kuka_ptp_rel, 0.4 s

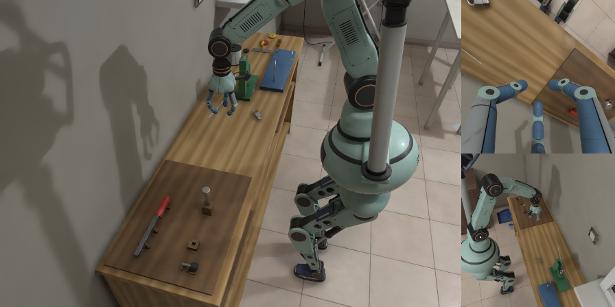R joints -12 13 109 -3 49 -79, 421 87 233, 0 -1 -100, -5 100 -1, 41, tips 0 -29 147, 25 14 147, -25 14 146. Torso joints 246. Base. Camera 89 1068 1018, 22 -68 -70, -96 -28 -2

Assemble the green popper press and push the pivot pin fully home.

PTP_REL {A1 -11.70, A2 4.24, A3 -3.50, A4 -2.35, A5 -0.13, A6 13.12}
